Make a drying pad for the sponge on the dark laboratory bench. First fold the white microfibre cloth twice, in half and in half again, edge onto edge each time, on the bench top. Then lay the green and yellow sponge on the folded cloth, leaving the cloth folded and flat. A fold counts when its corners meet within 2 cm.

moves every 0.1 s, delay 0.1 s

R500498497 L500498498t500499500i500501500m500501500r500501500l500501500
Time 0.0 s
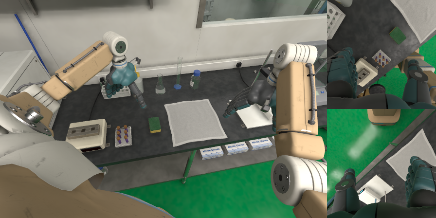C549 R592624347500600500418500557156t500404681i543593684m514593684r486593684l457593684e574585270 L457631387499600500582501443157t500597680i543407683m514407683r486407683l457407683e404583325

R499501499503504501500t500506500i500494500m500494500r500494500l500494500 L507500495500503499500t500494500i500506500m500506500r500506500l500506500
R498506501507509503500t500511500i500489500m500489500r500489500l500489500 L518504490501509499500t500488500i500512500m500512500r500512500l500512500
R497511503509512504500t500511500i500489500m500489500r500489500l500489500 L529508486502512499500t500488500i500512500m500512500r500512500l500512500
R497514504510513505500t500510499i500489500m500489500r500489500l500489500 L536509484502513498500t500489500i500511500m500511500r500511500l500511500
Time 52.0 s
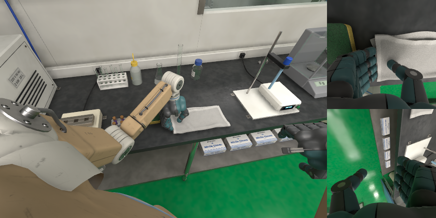C548 R625629312528587541498458591088t500442681i543555684m514555684r486555684l457555684e576619225 L515665376507600502598493517030t500530681i543475683m514475683r486475683l457475683e459615311

Lt500494500i500505500m500505500r500505500l500505500
Lt500494500i500505500m500505500r500505500l500505500
Lt500494500i500505500m500505500r500505500l500505500
Lt500494500i500505500m500505500r500505500l500505500
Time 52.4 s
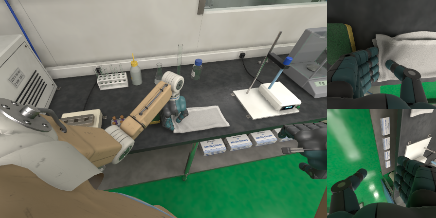C548 R625629312528587541498458591088t500442681i543555684m514555684r486555684l457555684e576619225 L515665376507600502598493517019t500525681i543480683m514480683r486480683l457480683e459615311

Lt500494500i500505500m500505500r500505500l500505500
Lt500494500i500505500m500505500r500505500l500505500
Lt500494500i500505500m500505500r500505500l500505500
Lt500499500i500505500m500505500r500505500l500505500
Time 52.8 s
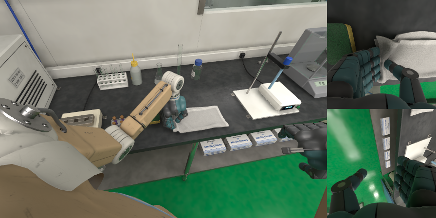C548 R625629312528587541498458591088t500442681i543555684m514555684r486555684l457555684e576619225 L515665376507600502598493517010t500521681i543485684m514485684r486485684l457485684e459615312

Li500505500m500505500r500505500l500505500
Lt500500499i500506500m500502500r500506500l500506500
Li500506500m500500499r500506500l500506500
L498500499i500506500m500498500r500506500l500506500
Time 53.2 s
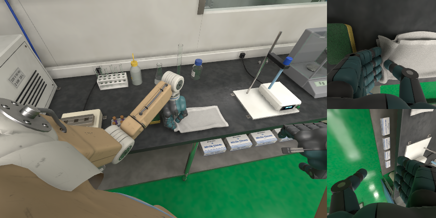C548 R625629312528587541498458591088t500442681i543555684m514555684r486555684l457555684e576619225 L515665376507600502598493517005t500521681i543490684m514490684r486490684l457490684e459615312

Li500506500r500506500l500506500
Lt500495498i500502499m500502499r500502499l500502499
Lt500487495i500505497m500505497r500505497l500505497
Lt500479492i500508496m500508496r500508496l500508496
Lt500479491i500508496m500508496r500508496l500508496
L500500498
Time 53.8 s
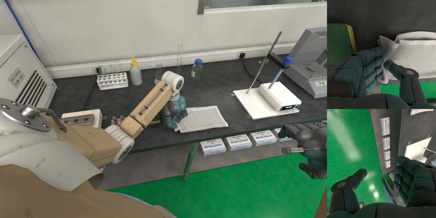C548 R625629312528587541498458591088t500442681i543555684m514555684r486555684l457555684e576619225 L515665376506600501598493517000t500519680i543493683m514493683r486493683l457493683e459615312

hold
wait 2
L502486499500500499500
L505472500500500498500
L512462502500500497500
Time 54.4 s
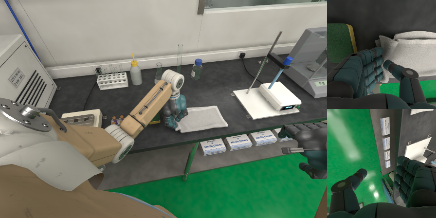C549 R625629312528587541498458591088t500442681i543555684m514555684r486555684l457555684e576619225 L516661376507600502598492517000t500519679i543494683m514494683r486494683l457494683e459614312

L518459502500500497500
L525462503500500498500
L531467504500501498500
L532472505500500497500
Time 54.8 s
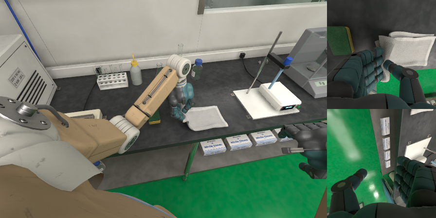C549 R625629312528587541498458591088t500442681i543555684m514555684r486555684l457555684e576619225 L525645378511599502598488517000t500519679i543494683m514494683r486494683l457494683e463610318

L527476504500500497500
L515486501
L505494499
hold
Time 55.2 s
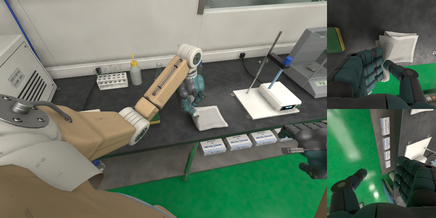C549 R624629312528587541498458591088t500442681i543555684m514555684r486555684l457555684e575619225 L534637379514599501598486517000t500519679i543494683m514494683r486494683l457494683e472604322

hold
hold
hold
L499499500
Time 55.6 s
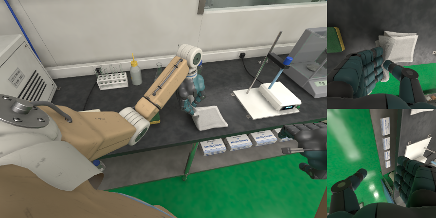C549 R624629312528587541498458591088t500442681i543555684m514555684r486555684l457555684e576619225 L535637379514599502598486517000t500519679i543494683m514494683r486494683l457494683e472605322

hold
hold
hold
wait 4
L514501500501500499500
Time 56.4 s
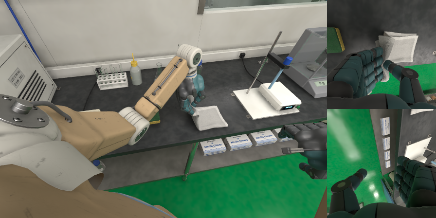C549 R624629312528587541498458591088t500442681i543555684m514555684r486555684l457555684e576619225 L534637380514599502598486517000t500519679i543494683m514494683r486494683l457494683e472604322

L530504502501500498500
L541510504
L543517505501500499500
L539526504501500498500
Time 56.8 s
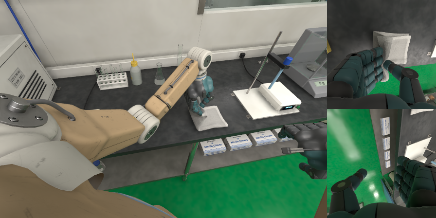C549 R624629312528587541498458591088t500442681i543555684m514555684r486555684l457555684e576619225 L548642381516599502597484517000t500519679i543494683m514494683r486494683l457494683e480602322

L531532503501500497500
L519530501
L510523500502500497500
L503512499
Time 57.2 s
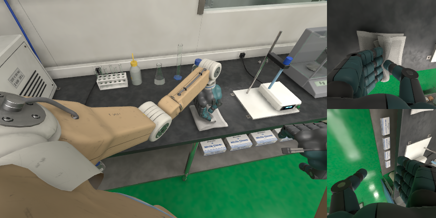C549 R624629312528587541498458591088t500442681i543555684m514555684r486555684l457555684e575619224 L560655383518598502597482516000t500519679i543494683m514494683r486494683l457494683e490597321

hold
L499498499
hold
L500499499
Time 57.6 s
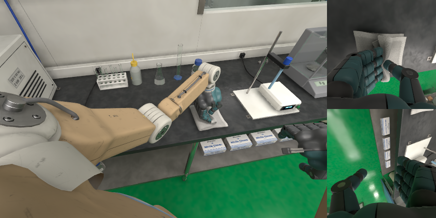C549 R624629312528587541498458591088t500442681i543555684m514555684r486555684l457555684e575619224 L561657383519598503597481516000t500519679i543494683m514494683r486494683l457494683e490598321

L505499500
L510499501
L507498500
hold
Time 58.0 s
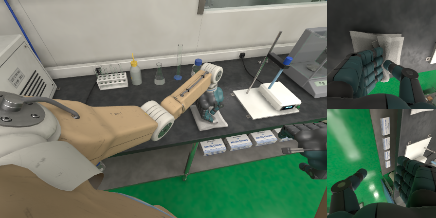C549 R624629312528587541498458591088t500442681i543555684m514555684r486555684l457555684e575619224 L564658384519598503597481516000t500519679i543494683m514494683r486494683l457494683e492596321

hold
hold
hold
hold
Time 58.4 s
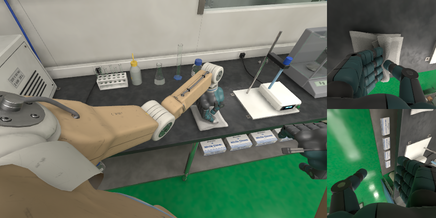C549 R624629312528587541498458591088t500442681i543555684m514555684r486555684l457555684e575619224 L564658384519598503597480516000t500519679i543494683m514494683r486494683l457494683e492596321

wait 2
Lt500484494i500504498m500504498r500504498l500504498
Lt500498498i500491500m500491500r500491500l500491500
Lt500513500i500484500m500484500r500484500l500484500
Lt500519501i500476501m500476501r500476501l500476501
Lt500521502m500479501r500478501
